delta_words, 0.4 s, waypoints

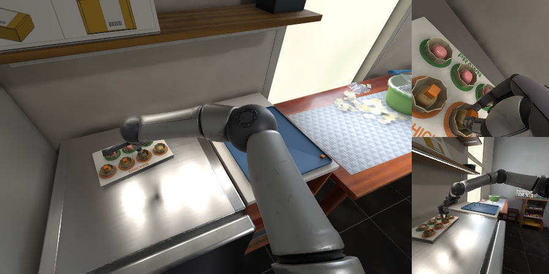R -225 512 446, 1 100 0, -37 1 93, 3, tips 13 28 104, 13 49 105, 6 37 59, -8 34 52. Base. Camera 562, 0 71 71, 100 0 0

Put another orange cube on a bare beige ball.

R right 1 down 3 near 1 tipaway 0 close 3t500504499i500496499m500500500r500500500 B500500500
